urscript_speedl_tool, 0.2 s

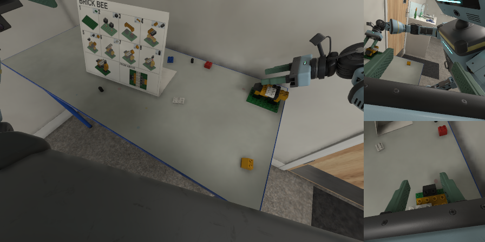R 321 340 416, -71 57 41, 50 0 86, 57. L -251 81 241, 92 7 -39, -39 0 -92, 110. Base. Camera 451, 0 84 54, 100 0 0

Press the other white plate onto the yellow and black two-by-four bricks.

speedl(in_tool([0.129, -0.114, 0.114, 0.11, 0.00, -0.08]), a=5) # right
rq_move(123) # right
speedl(in_tool([0.000, 0.000, 0.000, 0.00, 0.00, 0.00]), a=5) # left
rq_move(0) # left
set_base([0.000, 0.000, 0.00])
